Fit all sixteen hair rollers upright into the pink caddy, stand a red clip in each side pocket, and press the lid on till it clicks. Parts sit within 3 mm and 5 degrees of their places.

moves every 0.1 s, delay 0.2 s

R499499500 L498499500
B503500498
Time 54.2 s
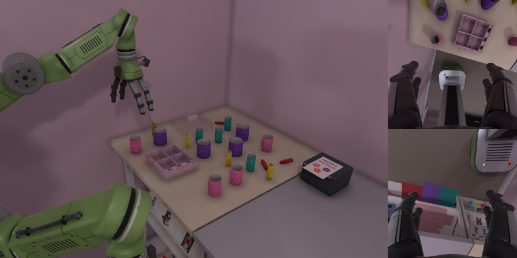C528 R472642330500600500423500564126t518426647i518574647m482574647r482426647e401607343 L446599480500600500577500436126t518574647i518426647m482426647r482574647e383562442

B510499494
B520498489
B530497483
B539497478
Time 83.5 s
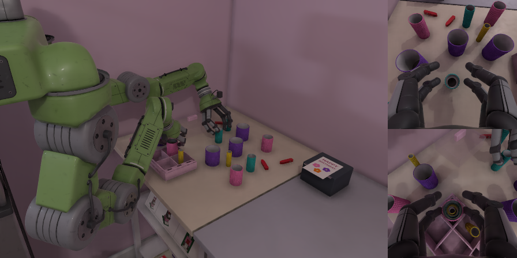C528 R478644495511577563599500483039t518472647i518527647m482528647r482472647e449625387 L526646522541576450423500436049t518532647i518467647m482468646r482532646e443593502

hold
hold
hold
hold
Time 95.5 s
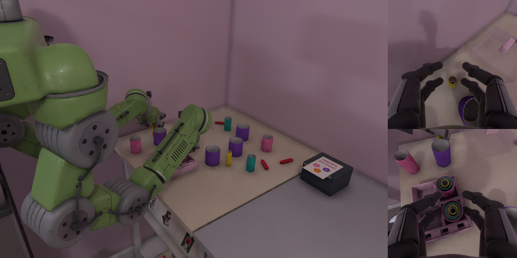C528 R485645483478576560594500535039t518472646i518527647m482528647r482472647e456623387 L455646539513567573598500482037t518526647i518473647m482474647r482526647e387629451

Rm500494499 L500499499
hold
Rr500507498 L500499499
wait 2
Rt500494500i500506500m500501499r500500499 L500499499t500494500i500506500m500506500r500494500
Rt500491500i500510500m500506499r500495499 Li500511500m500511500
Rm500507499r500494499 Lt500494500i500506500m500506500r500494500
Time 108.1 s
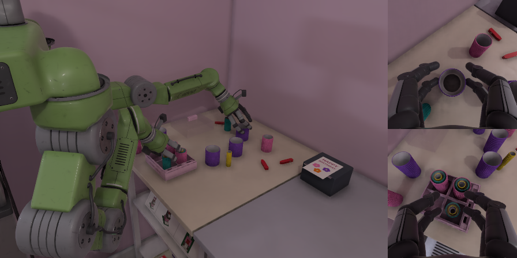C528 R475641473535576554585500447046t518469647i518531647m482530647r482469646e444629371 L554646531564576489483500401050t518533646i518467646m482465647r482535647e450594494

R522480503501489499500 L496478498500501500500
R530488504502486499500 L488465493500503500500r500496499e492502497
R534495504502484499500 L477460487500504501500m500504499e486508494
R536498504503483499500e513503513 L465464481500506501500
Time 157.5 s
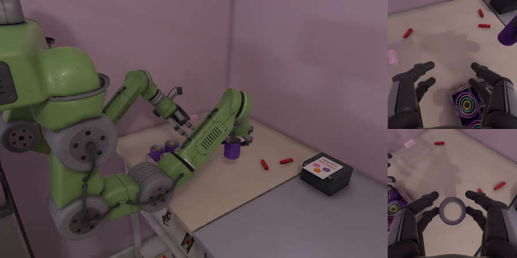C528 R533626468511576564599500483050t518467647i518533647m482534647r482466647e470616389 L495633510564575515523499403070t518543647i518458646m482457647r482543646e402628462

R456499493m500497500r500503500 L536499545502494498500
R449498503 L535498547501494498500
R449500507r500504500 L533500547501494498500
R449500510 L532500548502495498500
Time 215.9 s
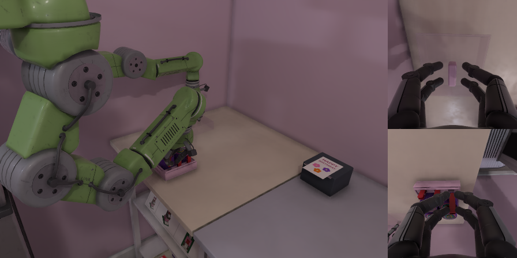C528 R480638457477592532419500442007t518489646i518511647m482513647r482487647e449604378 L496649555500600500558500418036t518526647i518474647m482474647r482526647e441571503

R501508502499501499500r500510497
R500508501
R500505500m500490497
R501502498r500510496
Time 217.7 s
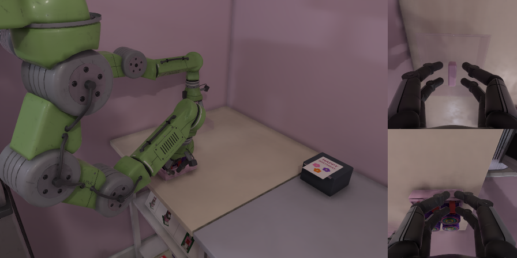C528 R481648457478592532418500443007t518489646i518511647m482513647r482487647e449607378 L496649555500600500558500418036t518526647i518474647m482474647r482526647e441571503

Rm500498497r500502497
Rm500499498r500501498
Rm500500499r500500499
Rm500501500r500499500
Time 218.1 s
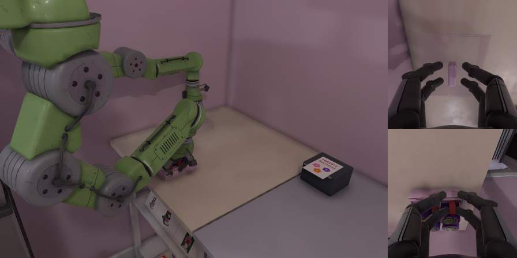C528 R481648457478592532418500443022t518481646i518519647m482514644r482486644e449607378 L496649555500600500558500418036t518526647i518474647m482474647r482526647e441571503

Rm500502501r500498501 Li500500499
Rm500502501
Rm500503502r500497502 Lm500499500
Rm500503502r500497502 Li500500501
Rm500503502
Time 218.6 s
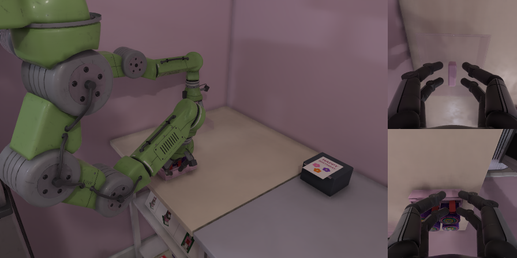C528 R481648457478592532418500443022t518481646i518519647m482516645r482484645e449607378 L496649555500600500558500418036t518526647i518474646m482474647r482526647e441571503

Rm500502501r500498501
Lr500501500
Lm500501500
hold
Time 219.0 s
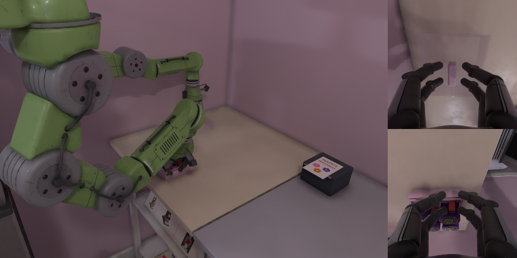C528 R481648457478592532418500443022t518481646i518519647m482519647r482482646e449607378 L496649555500600500558500418036t518526647i518474647m482473647r482526647e441571503

hold
R500497499 Lt500497500i500502500m500502500r500498500
R500493499 L499500499t500492500i500508500m500507500r500492500
R502487499 Lt500488500i500512500m500512500r500488500
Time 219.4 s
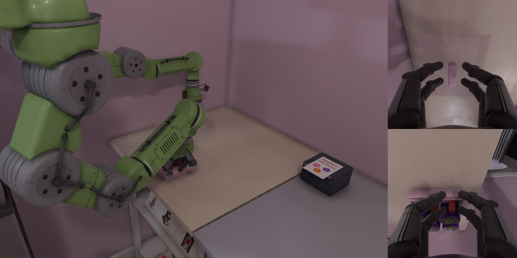C528 R481648457478592532418500443022t518481646i518519647m482519647r482481647e449607378 L496649555500600500558500418035t518526647i518474647m482474647r482526647e441571503

R506483499 Lt500488500i500513500m500512500r500488500
R513481497 Lt500495500i500508500m500505500r500495500
R519482496 Lt500500499i500506500m500505500r500495500
R524485495 Lt500493497i500508497m500509497r500492497
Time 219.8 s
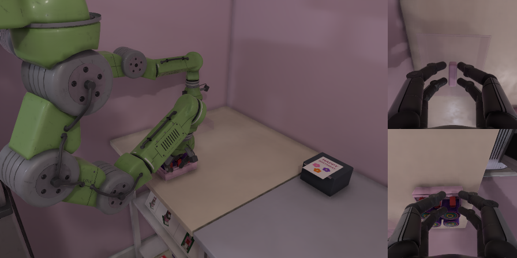C528 R483641457478592532418500443022t518481646i518519647m482519647r482481647e450605379 L496648555500600500558500418014t518514647i518485647m482485647r482515647e441571503

R527489495 L499498498t500482492i500522489m500523489r500478489
R529493495 L499491498500501500500t500473486i500534479m500535479r500465479
R529496495 L499480496500502500500t500472484i500537476m500538475r500463476
R528497493 L497466488500506500500t500473485m500537476r500464477e494499491
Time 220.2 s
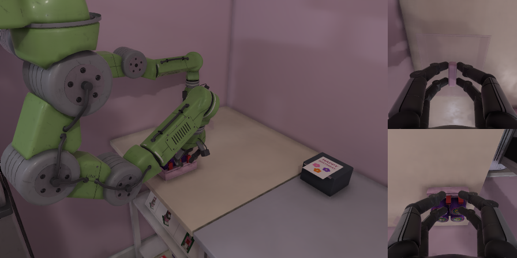C528 R493637455478592532418500443022t518481646i518519647m482519647r482481647e456602383 L496648555500600500558500418010t518513646i518486646m482487646r482513646e441571502

R528497493 L494458478499512500500i500536477
R527497494 L491461466499519500500
R526499494 L489471457498524500500
R522498495 L489481451498528501500
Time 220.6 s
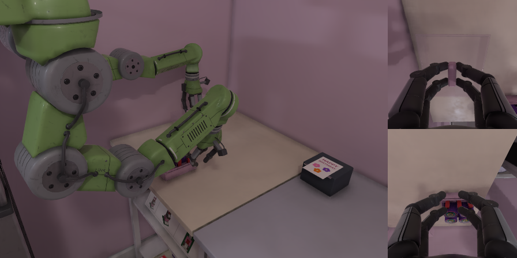C528 R505636453477592532418500442022t518481646i518519647m482519647r482481647e463599386 L495635549501600500547500412009t518512646i518487646m482487646r482513646e436572496

R517498496 L488488449498530501500
R511499498 L487494447498531501500
R507499498 L486497447498532501500
R504498499 L486499446499532501500
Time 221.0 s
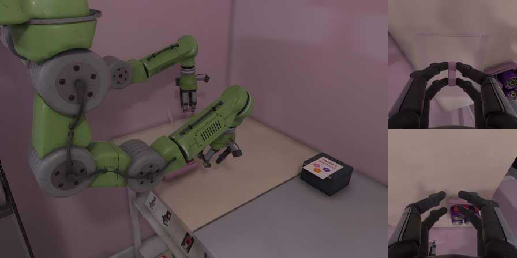C528 R514636452477592532418500442022t518481646i518519647m482519647r482481647e467598388 L491628530501600499510499401009t518512646i518487646m482487646r482512646e428577482

R501499499 L486499447499532500500
L485500447499532500500e479513473
L484500448499532501500e479511474
L484500447500532501500e478510475
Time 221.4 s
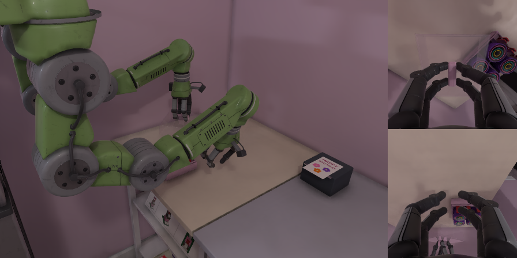C528 R515635452478592532418500443022t518481646i518519647m482519647r482481647e468597388 L485627508500600499466499406009t518512646i518487646m482487646r482512646e418583469

L484499449500531500500
L485502456500527500500
L488503466500522501500
L493505480500513501500
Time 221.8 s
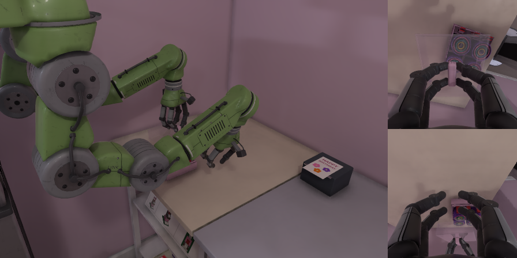C528 R515635452478592532418500443022t518481646i518519647m482519647r482481647e468598388 L479627487501600500429501430009t518512646i518487646m482487646r482512646e408587459

L497505492
L499504498499501500500
hold
hold
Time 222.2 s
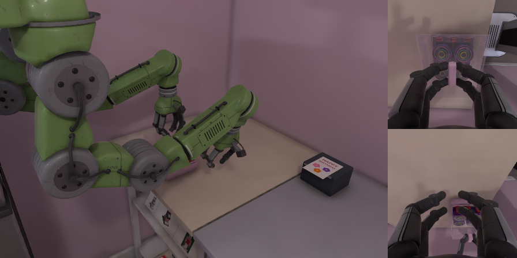C528 R515636452478592532418500443022t518481646i518519647m482519647r482481647e468598388 L476629480500600501419500442009t518512646i518487646m482487646r482512646e406588457

R499499499
hold
hold
L499500500
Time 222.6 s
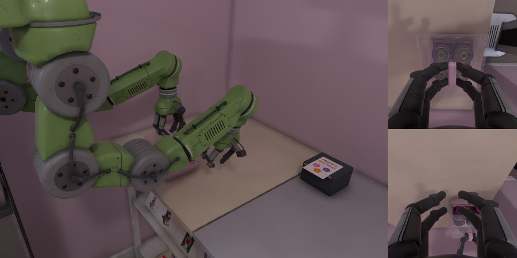C528 R515635452478592532418500443022t518481646i518519647m482519647r482481647e468598388 L476630480500600500419500442009t518512646i518487646m482487646r482512646e406588457

L499500501
hold
hold
hold
L499505499500501500500
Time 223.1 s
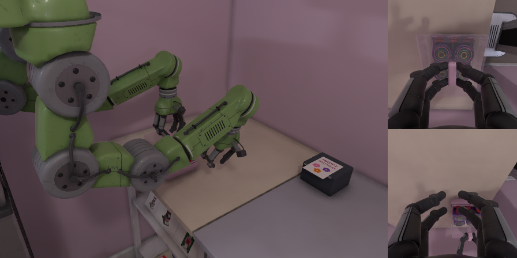C528 R515636452478592532418500443022t518481646i518519647m482519647r482481647e468598388 L476630481500600500419500442009t518512646i518487646m482487646r482512646e406588457

L499512499500502500500
L499518500
L499520500
L499518500
L499514499500500499500
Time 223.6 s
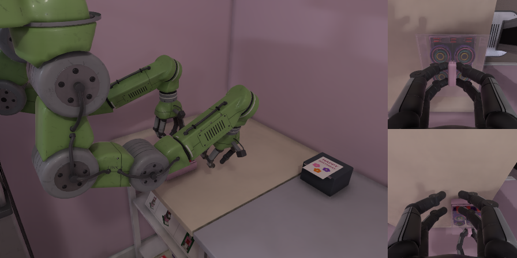C528 R515636452478592532418500443022t518481646i518519647m482519647r482481647e468598388 L476636481500600500418500443009t518512646i518487646m482487646r482512646e405592457

L499509499
L499506499
hold
hold
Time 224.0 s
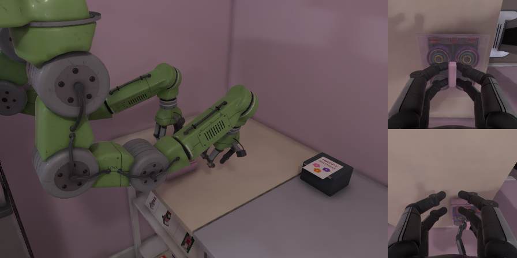C528 R515635452478592532418500443022t518481646i518519647m482519647r482481647e468598388 L477640481501600500417501444009t518512646i518487646m482487646r482512645e405594457

hold
L500506498
L500506499
L500506500
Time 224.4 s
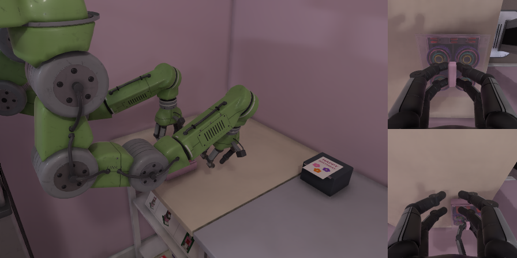C528 R515636452478592532418500443022t518481646i518519647m482519647r482481647e469598389 L477640481501600500417501444009t518512646i518487646m482487646r482513645e405594457

L499501501
L497501501
L497502500
L497501499
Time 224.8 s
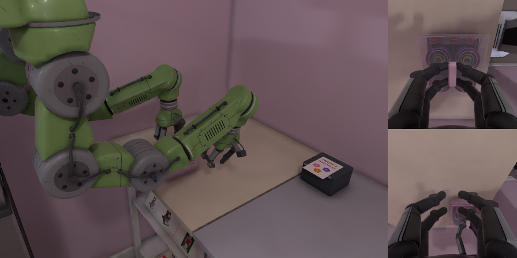C528 R515635451478592532418500443022t518481646i518519647m482519647r482481647e469598388 L477641481501600500417501444009t519512646i518487646m482487646r482513645e405595457

L498501498
L500502499
hold
L499501500
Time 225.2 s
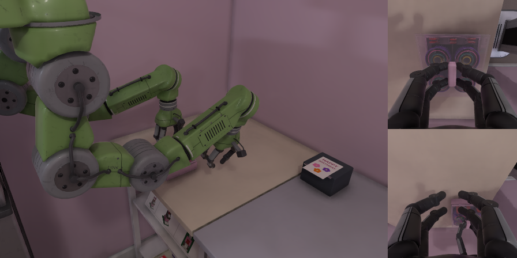C528 R515635452478592532418500443022t518481646i518519647m482519647r482481647e468598388 L477641481501600500417501444009t518512646i518487646m482487646r482513645e405595457

hold
hold
L498504500
L498507500t500475486m500537476r500465479
L498510500
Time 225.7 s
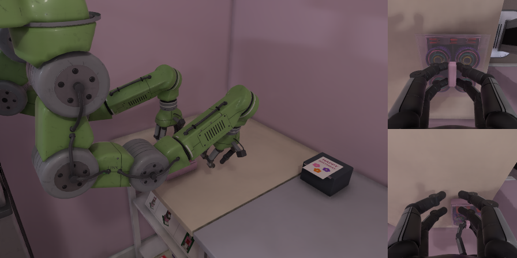C528 R515635452478592532418500443022t518481646i518519647m482519647r482481647e468598388 L477641481501600500417501444009t519512646i518487646m482487646r482513645e405595457

L498512500
L498513500t500474485m500536477r500464478
Le502516501
L498510500
